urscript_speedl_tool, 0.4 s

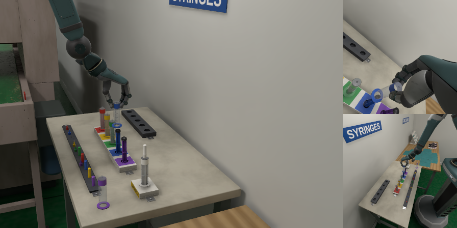R -175 392 1151, 3 100 2, 93 -3 36, 15, tips 15 30 124, 24 60 125, 9 60 125. Base. Camera 597, 1 34 94, 100 -3 0

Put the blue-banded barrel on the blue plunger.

speedl(in_tool([0.000, -0.002, 0.048, -0.01, -0.01, 0.00]), a=5)
rq_move(255)
set_thumb([0.000, 0.000, 0.000])
set_index([0.000, 0.000, 0.000])
set_middle([0.000, 0.000, 0.000])
set_base([0.000, 0.000, 0.000])
